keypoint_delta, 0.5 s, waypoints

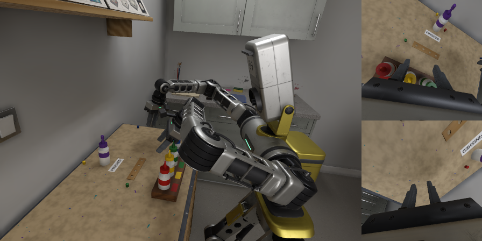R -126 467 999, -25 97 -1, -63 -17 -75, 27. L -55 428 725, -56 82 11, -3 -15 99, 60. Base. Camera 1481, 2 40 91, 100 -6 0

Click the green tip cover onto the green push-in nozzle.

R442559636440482511487491489 L331582451606553442635532513
